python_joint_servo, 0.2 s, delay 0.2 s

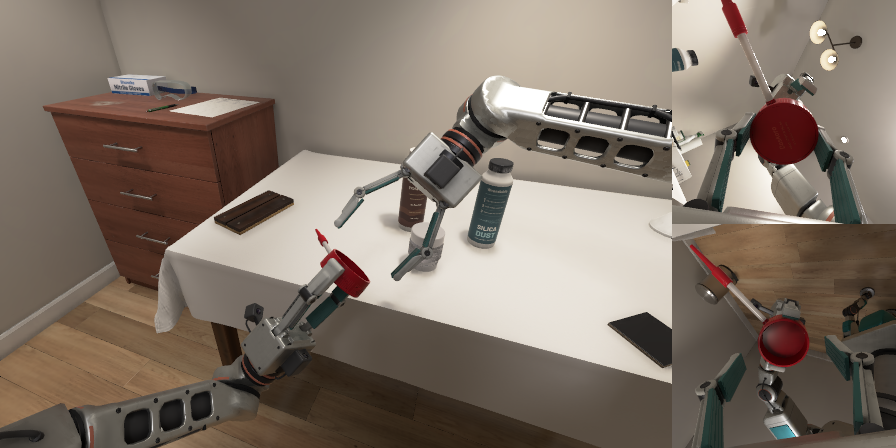R joints -54 115 80 98 162 -82 -88, 596 -258 213, 0 73 -68, -66 -51 -55, 104. L joints 90 -7 -123 52 44 98 58, 596 -212 170, 0 -73 68, -39 63 67, 75. Torso joints 149. Camera 231 -37 510, 78 -35 -52, -41 -91 0
right.servo_j([-0.943, 2.014, 1.395, 1.706, 2.829, -1.438, -1.544])
right.gripper.move(0.104)
left.servo_j([1.570, -0.130, -2.139, 0.913, 0.764, 1.707, 1.006])
left.gripper.move(0.075)
torso.move(0.149)

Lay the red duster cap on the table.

right.servo_j([-0.984, 2.045, 1.382, 1.741, 2.773, -1.340, -1.574])
left.gripper.move(0.055)
